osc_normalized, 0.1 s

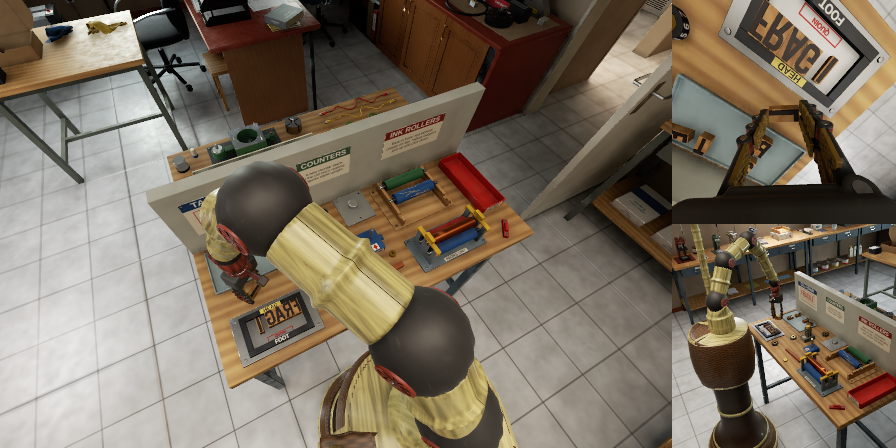R 402 422 82, 0 0 -100, -86 50 0, 49. Base. Camera 46 193 1000, 53 -5 -85, -9 -100 0

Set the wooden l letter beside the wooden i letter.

[-0.138, 0.006, 0.002, 0.000, 0.000, 0.297, 0.34, 0.000, 0.000, 0.000]
